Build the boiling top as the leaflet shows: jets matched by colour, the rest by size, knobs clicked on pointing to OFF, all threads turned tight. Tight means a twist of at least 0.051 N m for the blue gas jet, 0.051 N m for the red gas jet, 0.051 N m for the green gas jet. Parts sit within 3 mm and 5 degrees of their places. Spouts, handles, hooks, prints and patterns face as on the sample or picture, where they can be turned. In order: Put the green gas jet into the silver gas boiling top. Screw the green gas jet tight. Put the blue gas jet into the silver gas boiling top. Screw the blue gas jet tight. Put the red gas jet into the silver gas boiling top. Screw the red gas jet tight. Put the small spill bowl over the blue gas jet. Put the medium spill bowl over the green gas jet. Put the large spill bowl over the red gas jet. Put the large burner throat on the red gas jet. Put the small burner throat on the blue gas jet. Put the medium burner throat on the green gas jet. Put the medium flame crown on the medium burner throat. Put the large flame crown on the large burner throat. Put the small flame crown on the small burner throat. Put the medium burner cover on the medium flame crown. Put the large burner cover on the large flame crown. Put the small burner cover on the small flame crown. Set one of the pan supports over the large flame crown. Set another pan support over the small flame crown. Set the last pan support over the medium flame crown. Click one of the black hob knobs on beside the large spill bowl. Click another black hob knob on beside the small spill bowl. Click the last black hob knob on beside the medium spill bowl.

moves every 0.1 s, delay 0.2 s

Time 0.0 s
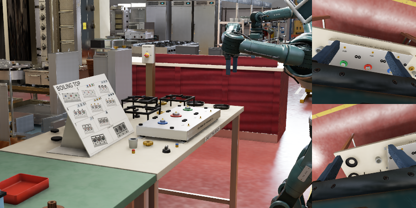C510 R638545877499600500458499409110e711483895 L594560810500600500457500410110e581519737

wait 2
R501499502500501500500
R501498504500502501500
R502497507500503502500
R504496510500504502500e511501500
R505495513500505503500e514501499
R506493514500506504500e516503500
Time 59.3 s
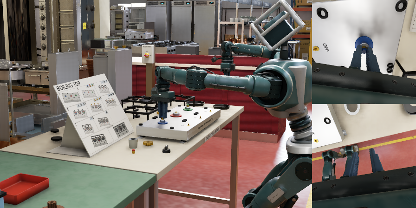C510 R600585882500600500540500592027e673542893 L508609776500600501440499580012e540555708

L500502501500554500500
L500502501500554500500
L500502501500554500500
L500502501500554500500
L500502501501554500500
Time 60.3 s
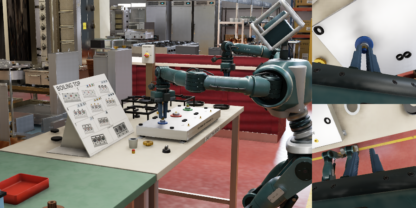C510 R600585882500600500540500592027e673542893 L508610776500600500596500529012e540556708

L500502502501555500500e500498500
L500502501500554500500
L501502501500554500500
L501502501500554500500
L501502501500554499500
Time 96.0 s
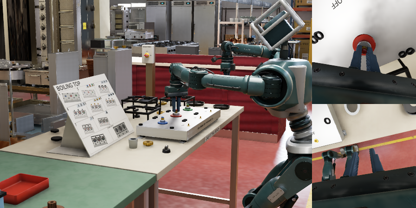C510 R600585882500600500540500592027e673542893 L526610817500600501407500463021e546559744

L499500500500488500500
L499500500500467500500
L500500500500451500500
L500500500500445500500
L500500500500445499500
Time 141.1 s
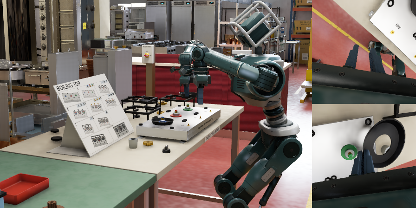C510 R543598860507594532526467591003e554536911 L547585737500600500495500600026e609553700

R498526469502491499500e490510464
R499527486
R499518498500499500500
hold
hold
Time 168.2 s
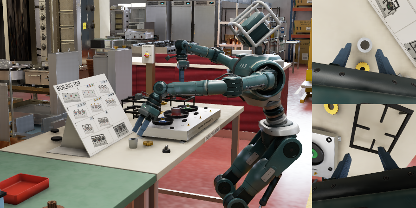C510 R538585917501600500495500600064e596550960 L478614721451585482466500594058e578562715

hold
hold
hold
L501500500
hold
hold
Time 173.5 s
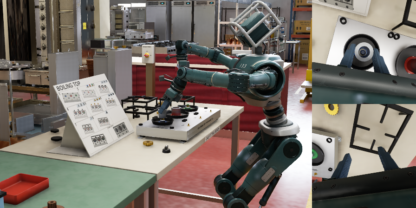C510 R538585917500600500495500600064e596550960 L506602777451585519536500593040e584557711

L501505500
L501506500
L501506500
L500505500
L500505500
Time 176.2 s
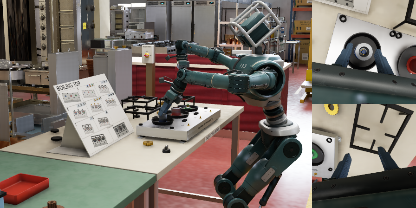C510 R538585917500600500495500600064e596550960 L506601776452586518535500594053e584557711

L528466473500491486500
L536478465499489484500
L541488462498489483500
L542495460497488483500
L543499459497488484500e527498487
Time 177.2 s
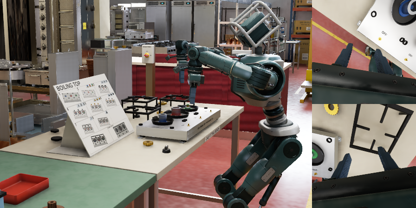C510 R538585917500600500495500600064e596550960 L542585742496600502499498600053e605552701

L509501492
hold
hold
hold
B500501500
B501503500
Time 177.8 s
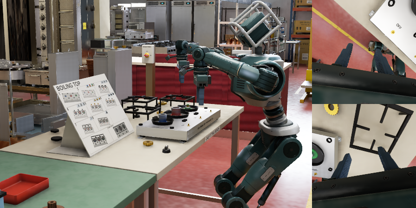C510 R538585917500600500495500600064e596550960 L547585737500600500495500600053e609553700

B503507500
B506510500
B507514500
B509517499
B510521499
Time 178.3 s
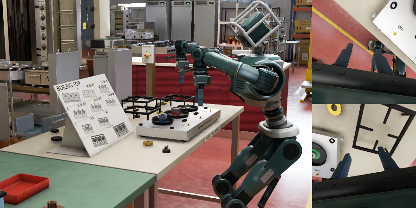C510 R536585913500600500495500600064e594550956 L545585733500600500495500600053e607553696

B511524499
B512527500
B514529500
B516532500
B517534499
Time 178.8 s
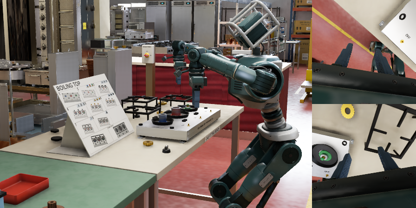C510 R531585900500600500495500600064e589550943 L540585720500600500495500600053e601553682

B517536499
B518537499
B519538499
B519539499
B519540499
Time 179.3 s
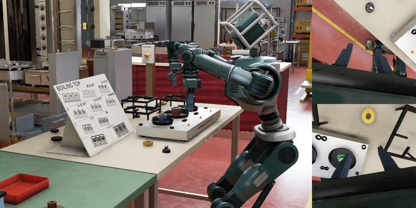C510 R523585880500600500495500600064e581550923 L531585701500600500496500600053e592553663

B519540499
B520540499
B519540499
B519539499
B518538500
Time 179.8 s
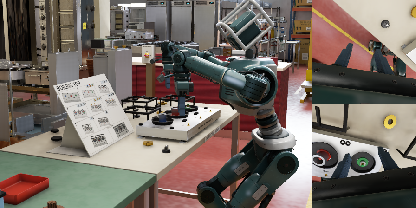C510 R514585859500600500496500600064e572550902 L521585679500600500496500600053e583553642

B518536500
B517535499
B516533499
B515531499
B514528500
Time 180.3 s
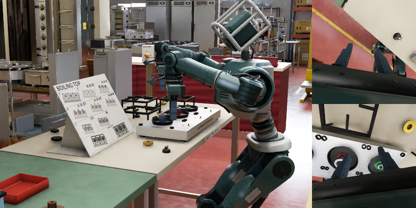C510 R506585840500600500496500600064e564550883 L513585660500600500496500600053e574553622

B512526499
B511523500
B509520500
B508516500
B506512499
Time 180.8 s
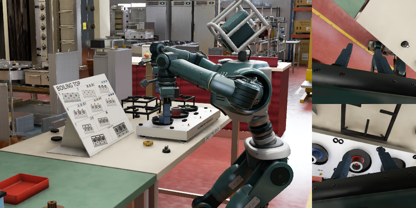C510 R500585827500600500496500600064e559550869 L507585647500600500496500600053e568553609

B505509499
B503506500
hold
hold
hold
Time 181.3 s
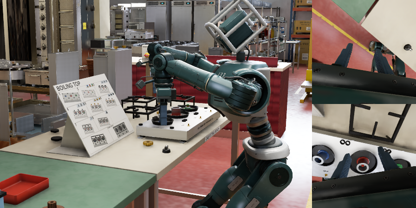C510 R498585822500600500496500600064e557550865 L505585642500600500496500600053e566553605

hold
hold
R489496495494509503472
R478492490489518505500
R471492488485524506500
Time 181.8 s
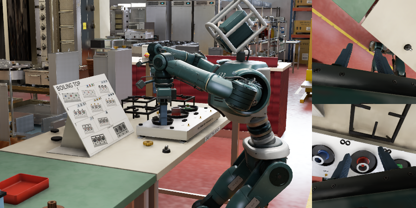C510 R495584821497600494505506600056e557550865 L505585643500600500496500600053e566553605

R469495487483526506500
R469497488481527504500
R470497488480526503500
R471497489480525502500
R472497490479524500500
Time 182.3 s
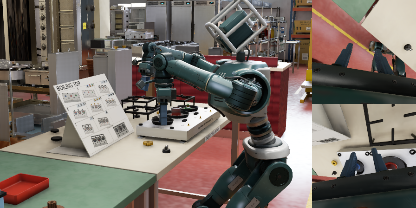C510 R481581815483594470543534584036e555551864 L505585643500600500496500600053e566553605

R474498492478523498500
R476498493478523497500
R479497493477522496500
R481497494476520495500e504504502
R483497495475519494500
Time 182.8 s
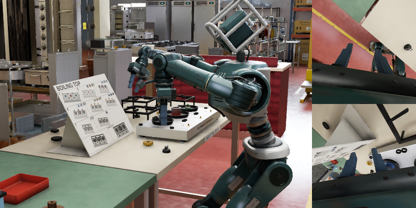C510 R468580811469578446572557540036e554554865 L505585643500600500496500600053e566553605

R484496495475519493500
R486497495474517491500
R487496496474515491500
R489496496473514490500
R490495496473513489500
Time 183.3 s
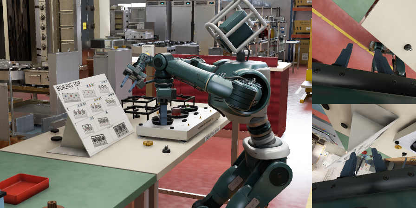C510 R460578809457553426585551488036e556557866 L505585643500600500496500600053e566553605

R492496496472511488500
R494496497472509488500
R496496497471507487500
R497495497471506487500
R495495497471504487500
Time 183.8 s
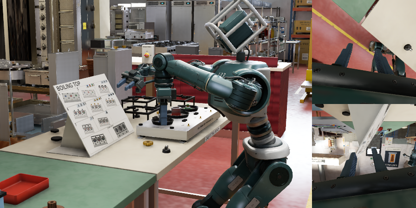C510 R456576807451522416587516453036e557562866 L505585643500600500496500600053e566553605

R492494496471502487500
R487495495471500486500
R483495495471499486500e479508491
R480495495472497487500
R480495495475496489500
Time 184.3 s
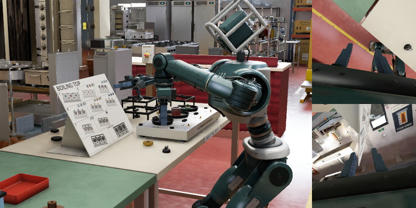C510 R450573805450489414583468455036e551567864 L505585643500600500496500600053e566554605

R487498497485497493500
hold
R500499501499501500500
hold
hold
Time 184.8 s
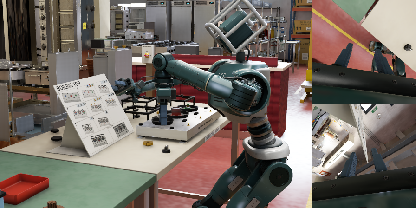C510 R445572804451474417581450468036e544570860 L505585643500600500496500600053e566554605

R496498493
R493495485
R491494482
R491495483
R491495484
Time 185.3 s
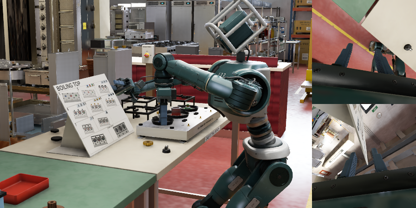C510 R442570799451474417581450468036e542570858 L505585643500600500496500600053e566554605

R490495484
R490494485
R491495486
R495497490
hold
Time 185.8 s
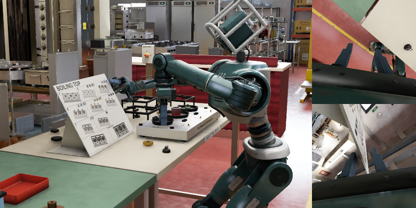C510 R437568791451474417581450468036e536570855 L505585643500600500496500600053e566554605

hold
R500500501500499500464
hold
R500500500
hold
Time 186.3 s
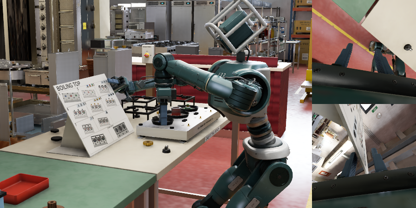C510 R437567790451474416581450468027e535570854 L505585643500600500496500600053e566554605

hold
hold
hold
hold
R500494500
R500488500
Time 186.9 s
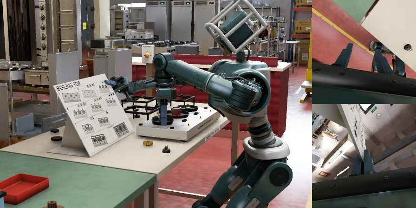C510 R437567790452474416581450469003e535570854 L505585643500600500496500600053e566554605

R500482500
R500481501
R500486501
R501491500496500501500
hold
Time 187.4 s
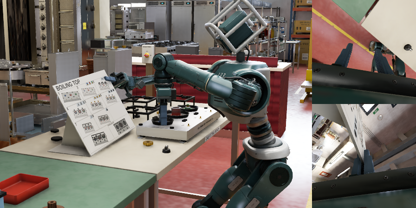C510 R437562790451477416580451467003e536567855 L505585643500600500496500600053e566554605

hold
R501497500496499501500
R500497499496499501500
R500499498494499501500
R500503496492499503500
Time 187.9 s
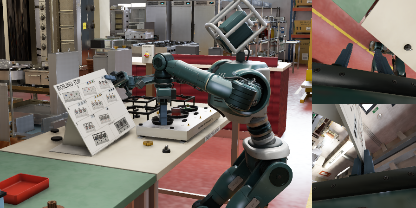C510 R437561790451475416580450467003e536567855 L505585643500600500496500600053e566554605

R500507493491499503500
R499509489
R498508487
R497506485
R496505482
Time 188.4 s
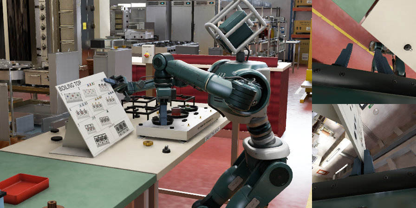C510 R436565787452468418582450472003e534572852 L505585643500600500496500600053e566554605

R496503481
R496501479
R495499479
R495499478
R495499479
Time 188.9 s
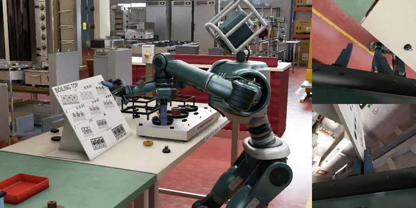C510 R434567777452467418582450472003e529575848 L505585643500600500496500600053e566554605

R496498479
R496498480
R497498485
R498498492
hold
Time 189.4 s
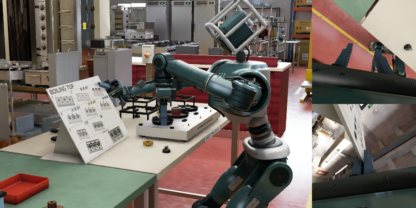C510 R431567767452468418582450472003e525576843 L505585643500600500496500600053e566554605

hold
hold
R498498489
R495498478e491498488
R493498469e488498483
R492497469e487499481
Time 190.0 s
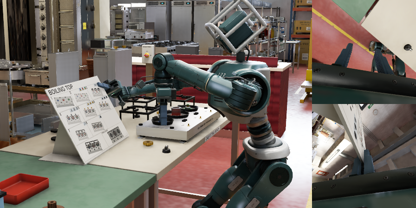C510 R430567764452468418582450472003e523576840 L505585643500600500496500600053e566553605

R493498469e488503480
R493498469e489506479
R493498469e489504478
R493498469e489503477
R493498469e490503476
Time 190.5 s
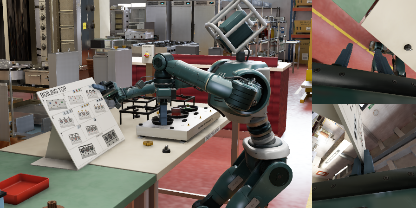C510 R426567748452468418582450472003e516576830 L505585643500600500496500600053e566553605

R493498469e491504475
R493498470e492504475
R494498471e493503475
R495498475e495503478
R496497482e497501483
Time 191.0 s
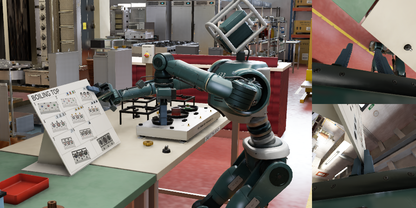C510 R422566732452468418582450472003e511577817 L505585643500600500496500600053e566554605

R498497490e499501490
Re500501496
hold
R500498500499500501500
hold
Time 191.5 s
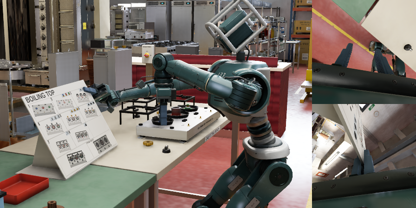C510 R421566725452468418582450472003e509577812 L505585643500600500496500600053e566553605

hold
R501501501500501500500
R501504501502501499527
R500504501503500500500
R499504500
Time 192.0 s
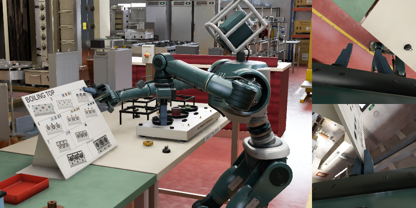C510 R421566725452469418582450471003e509577813 L505585643500600500496500600053e566553605

hold
hold
hold
R501501502
R505503509
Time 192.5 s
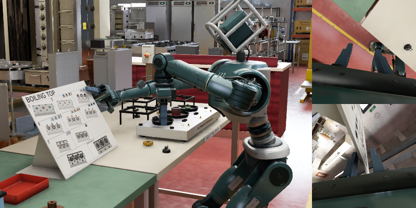C510 R421567725452471417582451470030e509576813 L505585643500600500496500600053e566553605

R510506517
R512508521
R512508521
R512508521
R512506520
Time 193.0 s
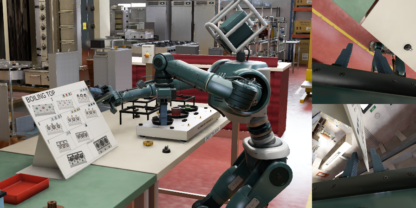C510 R425570732452471417582451470030e513579822 L505585643500600500496500600053e566553605

R508504513
hold
hold
hold
R510499500
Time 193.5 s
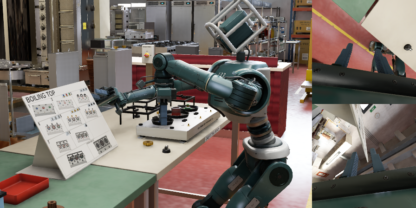C510 R429572739452471417582451470030e516580828 L505585643500600500496500600053e566553605

R521499499
R533500500
R540500499
R542500499
R541499499499500500500
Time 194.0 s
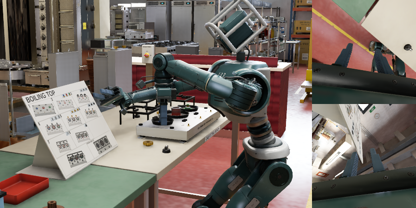C510 R439572739452471417582451470030e522585836 L505585643500600500496500600053e566553605

R534500500
R525500499
R513499499
hold
R500500500
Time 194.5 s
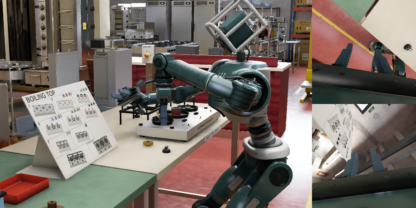C510 R456572738452471418581450470030e531593841 L505585643500600500496500600053e566553605

hold
hold
hold
Re498493502
Re496486504
Re495483504
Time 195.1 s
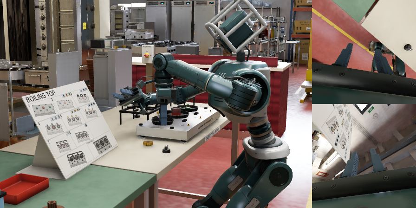C510 R457572738452471417582450470030e530592842 L505585643500600500496500600053e566553605

hold
hold
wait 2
B499499507
B496499521
B494498539
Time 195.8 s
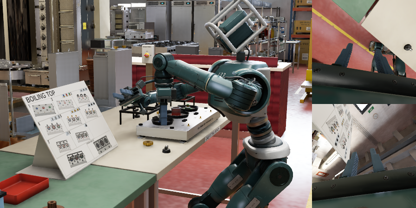C510 R457572737452471417582450471030e529588842 L506585642500600500496500600053e567553605

B491497554
B490496564
R500500501 B489496568
B489496568
B490497562
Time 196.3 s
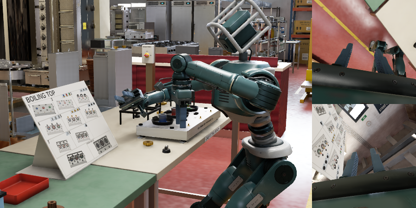C510 R462572715467470410586450485030e514588829 L527585630500600500479500598053e597553603

B492497551
B494498536
B497499518
B499499510
B498499518
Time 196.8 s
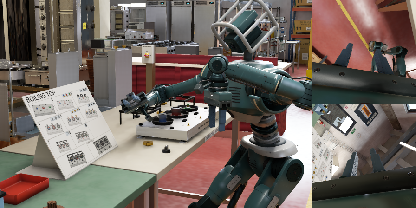C510 R473572692484470406587450501030e503588816 L552585620500600500461500592053e623553606

B496498535
B494497551
B493495563
R500500500 B492495569
B492495569
